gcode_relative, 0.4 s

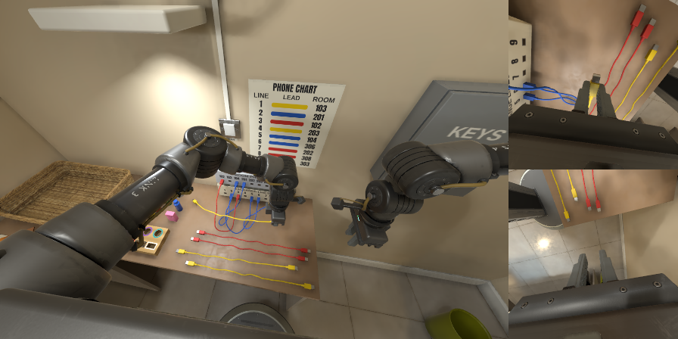R 374 -253 1067, 0 0 -100, 100 -5 0, 22. L 475 -36 922, -1 0 -100, -100 -7 1, 14. Base. Camera 130 10 1572, 69 9 -72, 12 -99 0

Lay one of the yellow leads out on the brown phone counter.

T2 G91 G1 X-11.2 Y-38.0 Z-66.9 A-0.2 B-0.2 C1.2 S0.0
